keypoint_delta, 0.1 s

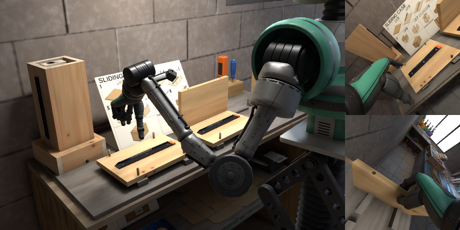R 512 474 1606, 1 100 0, 77 -1 64, 12, tips 15 32 125, 25 58 126, 7 59 125, -10 40 61, -21 40 55. L -127 412 901, 0 100 0, 49 0 -87, 96, tips 15 12 123, 24 -105 124, 7 -106 126, -10 -40 66, -21 -39 59. Base. Camera 1454, -1 38 92, 100 3 0

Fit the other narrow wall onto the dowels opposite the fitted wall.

R500498500509501508491501493t502521493i497488496m499492496r500500498l500499499 L500500500t500500500i499499500m500500500l500500500
